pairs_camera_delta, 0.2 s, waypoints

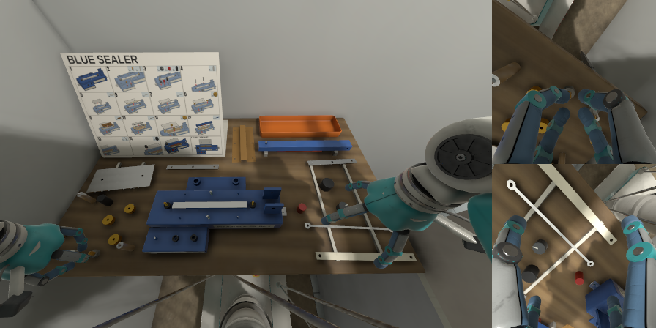R 233 112 325, 1 57 82, -100 1 1, 126, tips 0 -73 123, 72 0 123, 0 72 123, -72 0 123. L -366 197 350, -1 59 81, -15 80 -58, 19, tips 0 16 123, 16 0 123, 0 -16 123, -16 0 123. Base. Head 0 55. Camera 452, 0 -57 -82

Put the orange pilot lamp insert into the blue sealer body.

R: position x=+0 y=+0 z=+0 index index_x=+0 index_y=+0 index_z=+0 middle middle_x=+0 middle_y=+0 middle_z=+0 ring ring_x=+0 ring_y=+0 ring_z=+0 | L: position x=+0 y=+2 z=+2 grip=+1 thumb thumb_x=+0 thumb_y=-1 thumb_z=-1 index index_x=+0 index_y=+0 index_z=+0 middle middle_x=+0 middle_y=+0 middle_z=+0 ring ring_x=+0 ring_y=+0 ring_z=+0 | base forward=+0 left=+0 turn_left=+0.0
